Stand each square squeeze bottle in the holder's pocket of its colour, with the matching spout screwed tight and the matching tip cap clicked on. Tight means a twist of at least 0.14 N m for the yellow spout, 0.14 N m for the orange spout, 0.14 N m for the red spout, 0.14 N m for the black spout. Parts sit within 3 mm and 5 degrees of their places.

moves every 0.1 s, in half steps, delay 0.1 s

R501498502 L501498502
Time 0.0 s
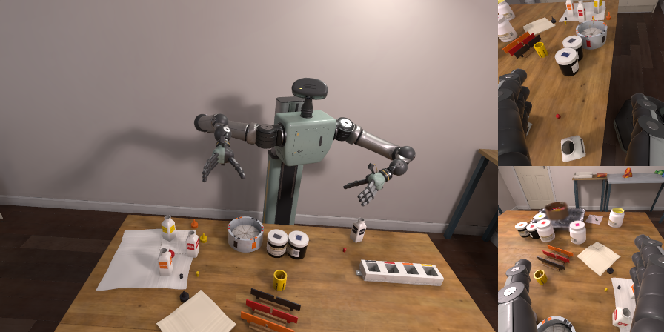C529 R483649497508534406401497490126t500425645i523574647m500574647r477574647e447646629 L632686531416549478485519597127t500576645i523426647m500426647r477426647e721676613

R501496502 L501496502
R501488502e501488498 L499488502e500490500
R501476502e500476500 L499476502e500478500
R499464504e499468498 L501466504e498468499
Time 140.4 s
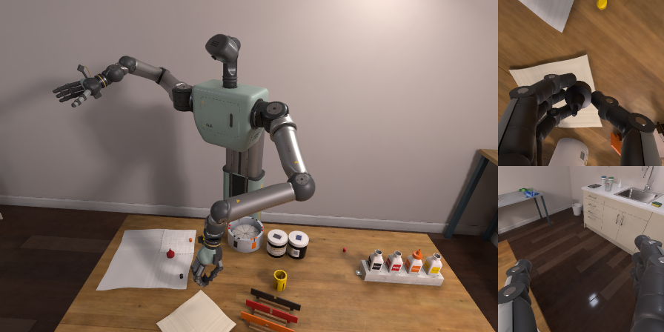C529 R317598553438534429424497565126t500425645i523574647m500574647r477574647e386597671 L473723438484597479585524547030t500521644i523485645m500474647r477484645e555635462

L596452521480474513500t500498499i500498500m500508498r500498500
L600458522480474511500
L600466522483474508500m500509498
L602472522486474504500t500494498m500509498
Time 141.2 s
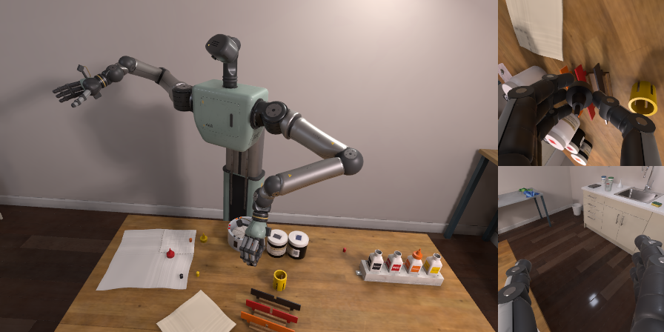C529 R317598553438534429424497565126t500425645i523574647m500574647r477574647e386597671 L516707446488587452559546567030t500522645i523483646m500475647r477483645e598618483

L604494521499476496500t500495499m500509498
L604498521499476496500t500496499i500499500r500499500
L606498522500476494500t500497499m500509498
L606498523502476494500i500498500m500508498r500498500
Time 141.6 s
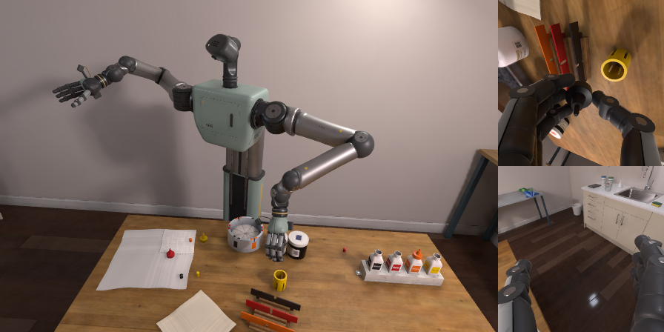C529 R317598553438534429424497565126t500425645i523574647m500574647r477574647e385597670 L539705450500586450547545576030t500522645i523484646m500474647r477483645e608607495

L606500522501474496500t500497499e527450558
L605500519499474496500m500510497
L605498519501474496500t500494499i500501500r500501500
L604498523503476497500t500492498i500502500m500511497r500502500
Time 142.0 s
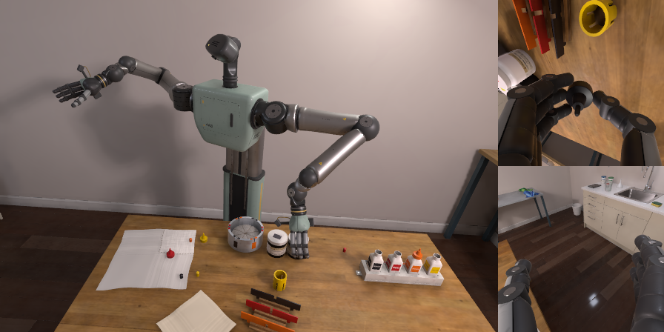C529 R317598553438534429424497565126t500425645i523574647m500574647r477574647e386596670 L563705454513586451533543584031t500523645i523482646m500475647r477482645e614595507

L604498521505476497500t500491498
L607498520510476501500t500492498m500509498
L605498517515476506500t500494498
L607498520518478511500t500496499i500499500m500508498r500499500
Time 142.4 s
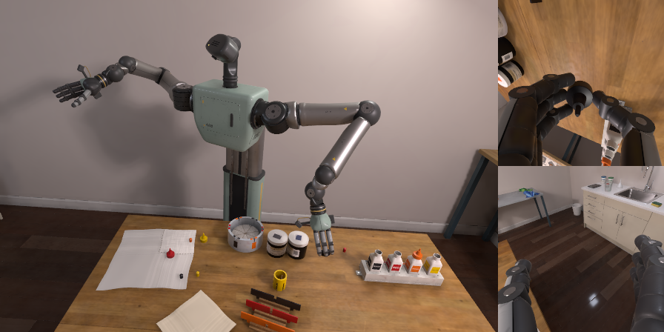C529 R317598553438534429424497565126t500425645i523574647m500574647r477574647e386596670 L586705459522588459517538591030t500522645i523484646m500475647r477483645e616585517

L607498520520482512500t500497499i500498500r500498500
L607498520521482514500t500498500m500507499r500498501e500480529
L607498520520480518500r500498501e502490523
L607498518517478519500t500496499m500509498r500499500
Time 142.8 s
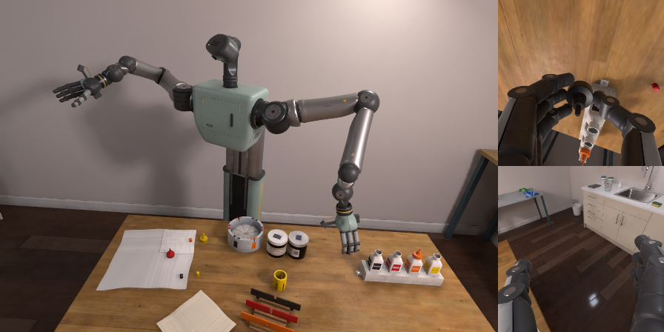C529 R317598553438534429424497565126t500425645i523574647m500574647r477574647e386597670 L610705463519595475500525597031t500523645i523482646m500475647r477482646e616578524

L607498518515476519500m500507498
L605500519515472519500t500496499
L599500517514470518500
L577506513509474513500
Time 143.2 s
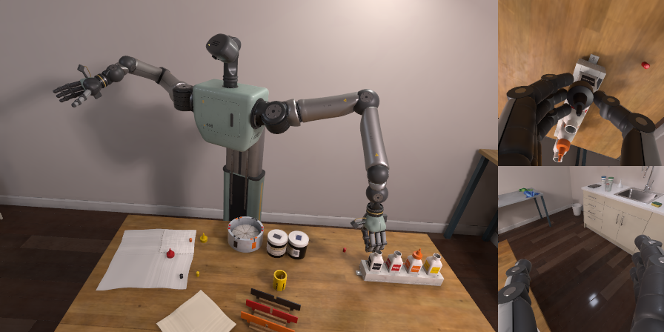C529 R317598553438534429424497565126t500425645i523574647m500574647r477574647e386596671 L633705467507599490479511597031t500524645i523482646m500476647r477481646e616579525

L549512510503480505500m500507498
L523512506500488500500t500495498
L508504502
hold
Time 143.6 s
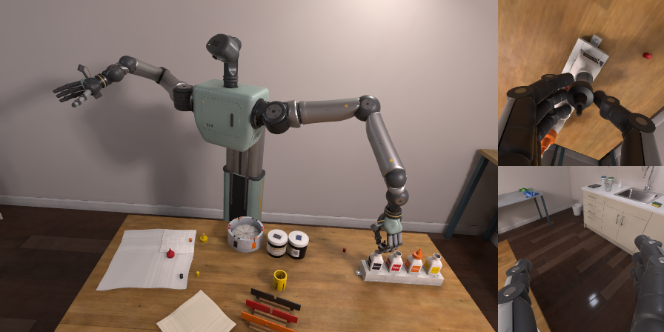C529 R317598553438534429424496565126t500425645i523574647m500574647r477574647e386596671 L646708469502600495463505593031t500524645i523482646m500476647r477481646e617583522

Lt500494498m500508498r500501500
Lt500493498i500501500m500509498r500502500
Lt500492498i500502500m500510497
hold
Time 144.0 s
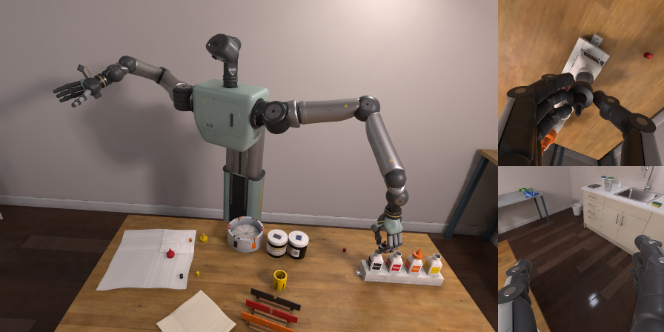C529 R317598553438534429424497565126t500425645i523574647m500574647r477574647e386596671 L646708469503600495463506593030t500523645i523483646m500476647r477483646e617583521

L498500501t500493498i500501500m500509498
Lt500495499i500499500m500508498
Lt500496499r500499500
L498498501m500508498
Lt500497499i500499500m500507498r500498500
